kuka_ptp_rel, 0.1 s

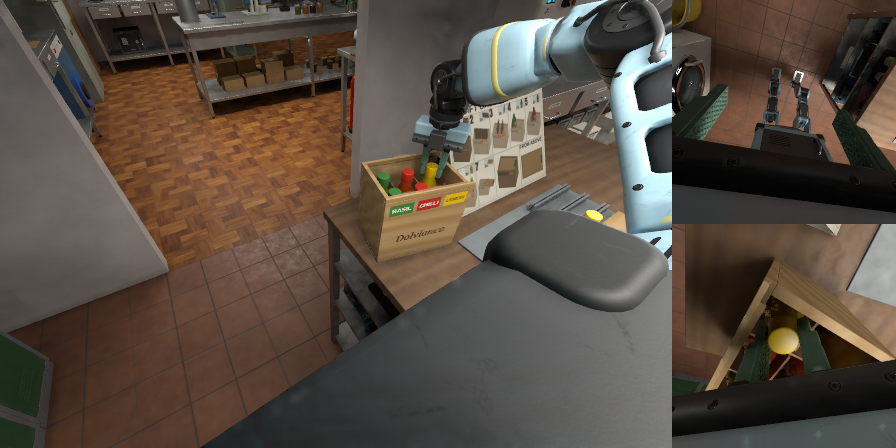R joints -41 131 12 68 -45 63 51, 476 -570 1035, -1 0 -100, -87 -49 0, 28. L joints 137 22 -85 76 -59 115 -118, 414 121 1383, 0 0 -100, 0 -100 0, 110. Torso joints 508. Base. Head -33 44. Camera 94 -45 1437, 60 -39 -70, -54 -84 0

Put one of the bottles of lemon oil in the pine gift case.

R: GRIP(0.0)
